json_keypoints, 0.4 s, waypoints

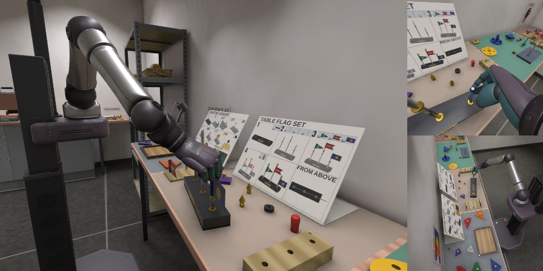R 305 -616 137, 45 21 -87, 44 -90 1, 4, tips 16 33 124, 16 58 125, 7 45 63, -10 43 56, -22 42 51. Base. Camera -15 -1025 353, 57 80 -19, 82 -58 0
{"arm": {"points": [250.9, -641.2, 241.1, 300.0, -605.0, 137.0, 310.5, -626.5, 137.3], "thumb": [15.8, 32.8, 124.0], "index": [15.9, 58.2, 125.3], "middle": [6.6, 45.1, 62.6], "ring": [-10.0, 42.7, 56.1], "little": [-21.9, 41.7, 51.0]}, "base": [0.0, 0.0, 0.000]}

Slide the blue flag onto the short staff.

{"arm": {"points": [251.0, -640.8, 233.1, 300.9, -606.5, 129.0, 309.7, -624.5, 129.2], "thumb": [16.5, 42.1, 121.5], "index": [17.2, 49.7, 122.6], "middle": [6.5, 44.6, 63.2], "ring": [-10.5, 42.2, 56.6], "little": [-21.3, 41.3, 51.1]}, "base": [0.0, -0.2, 0.000]}
